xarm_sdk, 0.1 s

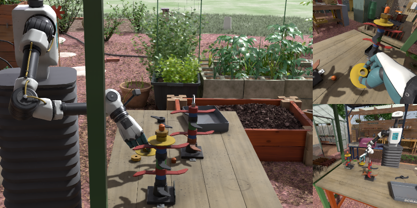R 403 -494 97, 49 10 -86, 20 -98 0, 16, tips 16 26 124, 15 68 125, 7 45 62, -10 43 56, -22 42 51. Base. Camera 190 -2082 788, 15 94 -31, 99 -15 1
arm.set_servo_cartesian([403.1, -494.3, 96.8, -179.9, -30.1, 11.2])
arm.set_gripper_position(138)
arm.move_thumb(16.0, 25.8, 124.0)
arm.move_index(15.4, 67.9, 124.9)
arm.move_middle(6.8, 44.9, 62.1)
arm.move_ring(-10.2, 43.4, 55.8)
arm.move_little(-21.9, 41.8, 51.0)
base.move(0.0, 0.0, 0.0)

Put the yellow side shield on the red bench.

arm.set_servo_cartesian([384.5, -507.1, 52.5, -180.1, -29.7, 7.3])
arm.set_gripper_position(2)
arm.move_thumb(16.8, 34.1, 122.0)
arm.move_index(16.7, 60.0, 122.9)
arm.move_ring(-10.3, 43.7, 55.6)
arm.move_little(-21.2, 40.9, 51.7)
base.move(0.0, -0.1, 0.0)
